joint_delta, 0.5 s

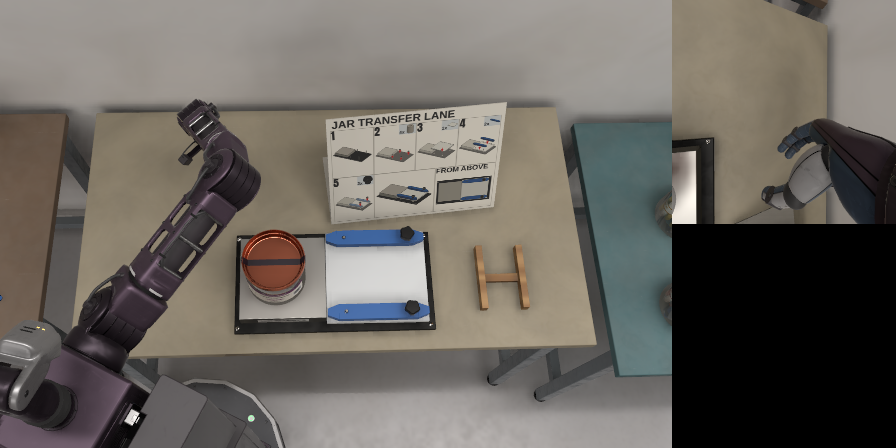R joints 44 116 -83 89 99 -56 -9, 126 -612 191, -65 3 -76, 71 -33 -62, 44, tips 13 11 104, 20 67 105, 5 68 105, -9 34 56, -18 33 50. Torso joints 796. Base. Camera -371 -57 1608, 14 -35 -93, -90 -43 3

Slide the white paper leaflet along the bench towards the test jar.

R511494336349519617498501t500499500i500501500m500500501r500500500l500500500 B500500500
